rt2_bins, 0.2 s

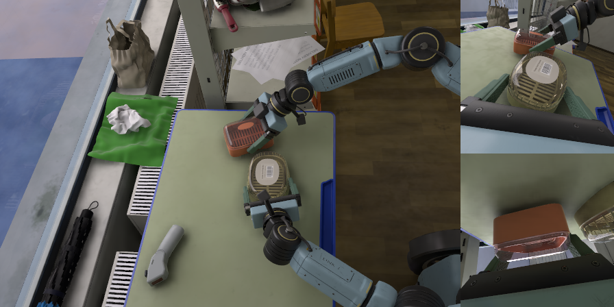R 710 -320 32, 69 23 -68, -33 94 -1, 93. L 641 -153 26, 22 -90 -37, -97 -24 1, 108. Camera 548 415 994, 17 -56 -81, -99 -11 -14

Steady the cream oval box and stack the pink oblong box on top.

0 128 129 150 128 128 128 45 128 128 128 128 128 128 9
